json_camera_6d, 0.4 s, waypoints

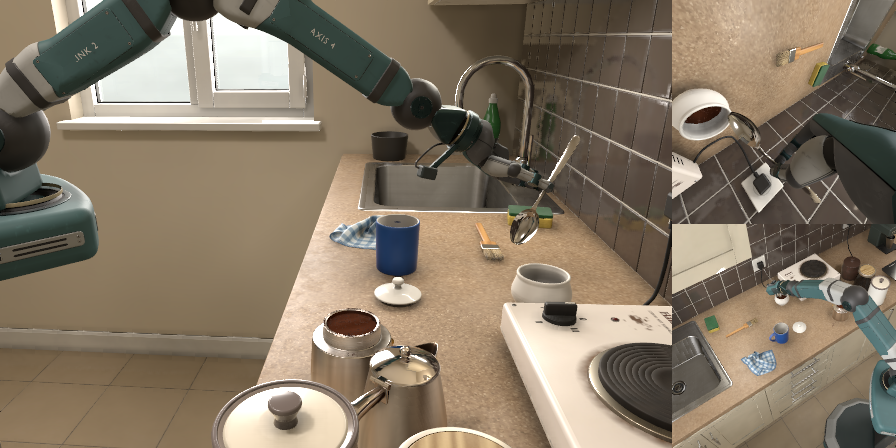R 322 -60 825, 80 45 -40, 39 11 91, 0, tips 16 39 124, 17 52 124, 6 45 63. Camera 412, -1 -94 -33
{"arm": {"position": [0.322, -0.060, 0.825], "rotation": [-0.459, 0.884, 0.089, 0.391, 0.111, 0.914], "gripper": 0.000, "thumb": [0.016, 0.039, 0.124], "index": [0.017, 0.052, 0.124], "middle": [0.006, 0.045, 0.063]}}

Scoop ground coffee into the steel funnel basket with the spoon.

{"arm": {"position": [0.337, -0.056, 0.813], "rotation": [-0.342, 0.938, -0.050, 0.394, 0.192, 0.899], "gripper": 0.000, "thumb": [0.017, 0.050, 0.120], "index": [0.019, 0.043, 0.121], "middle": [0.006, 0.045, 0.063]}}
